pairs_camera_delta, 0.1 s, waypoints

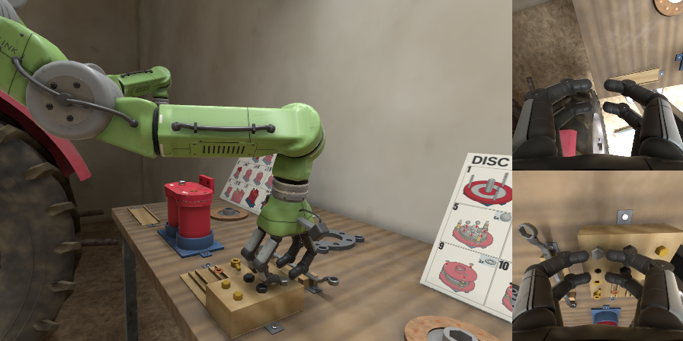R 38 185 534, -10 96 25, -84 5 -54, 21, tips 18 -18 131, 18 19 131, -18 18 131, -18 -18 131. L -367 -95 1180, -2 99 13, 33 13 -93, 15, tips 19 15 131, 18 -16 131, -18 -15 131, -18 16 131. Base. Camera 1109, 2 -99 -14

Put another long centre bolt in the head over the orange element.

R: position x=+0 y=-1 z=+0 rotation rx=+0.0 ry=+0.4 rz=-0.3 grip=-9 thumb thumb_x=+1 thumb_y=+6 thumb_z=+0 index index_x=+0 index_y=-6 index_z=+0 middle middle_x=+0 middle_y=-5 middle_z=+0 ring ring_x=+0 ring_y=+5 ring_z=+0 | L: position x=+0 y=+1 z=+0 grip=+1 thumb thumb_x=+0 thumb_y=+0 thumb_z=+0 index index_x=+0 index_y=+0 index_z=+0 middle middle_x=+0 middle_y=+1 middle_z=+0 ring ring_x=+0 ring_y=-1 ring_z=+0 | base forward=+0 left=+0 turn_left=+0.0
